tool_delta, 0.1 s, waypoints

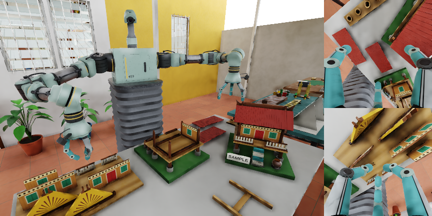R -316 372 528, 2 100 1, -84 1 54, 29, tips 0 -23 147, 19 11 147, -19 12 146. L 423 267 958, 0 100 0, 61 0 -79, 134, tips 0 75 147, 65 -38 147, -65 -37 147. Base. Camera 530, -1 33 94, 100 2 0

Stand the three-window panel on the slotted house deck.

R593555517499501530499t500500500i500500500m501499500 L501500500500500500499t500500500i499500500m500500500
